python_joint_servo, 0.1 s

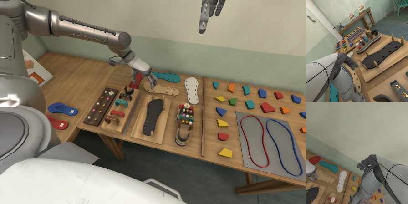R joints 111 35 -60 90 -102 101 -104, 545 69 437, 0 0 -100, 100 0 0, 104, tips 9 -10 133, 25 112 135, 7 113 135, -11 113 131. L joints 82 78 -96 109 129 -39 -57, 568 290 81, -1 -2 -100, -16 99 -2, 87, tips 10 0 134, 26 -102 136, 7 -103 135, -11 -43 71. Torso joints 697. Base. Head 24 52. Camera 124 33 577, 56 25 -79, 41 -91 0
right.servo_j([1.938, 0.609, -1.042, 1.570, -1.781, 1.770, -1.809])
right.gripper.move(0.104)
right.move_thumb(0.009, -0.010, 0.133)
right.move_index(0.025, 0.112, 0.135)
right.move_middle(0.007, 0.113, 0.135)
right.move_ring(-0.011, 0.113, 0.131)
left.servo_j([1.429, 1.359, -1.683, 1.905, 2.249, -0.677, -0.994])
left.gripper.move(0.087)
left.move_thumb(0.010, 0.000, 0.134)
left.move_index(0.026, -0.102, 0.136)
left.move_middle(0.007, -0.103, 0.135)
left.move_ring(-0.011, -0.043, 0.071)
torso.move(0.697)
base.move(0.000, 0.000, 0.000)
head.move(0.422, 0.902)

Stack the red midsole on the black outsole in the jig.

right.servo_j([1.937, 0.608, -1.043, 1.570, -1.782, 1.770, -1.809])
left.servo_j([1.391, 1.317, -1.628, 1.697, 2.350, -0.801, -1.151])
left.move_index(0.026, -0.103, 0.136)
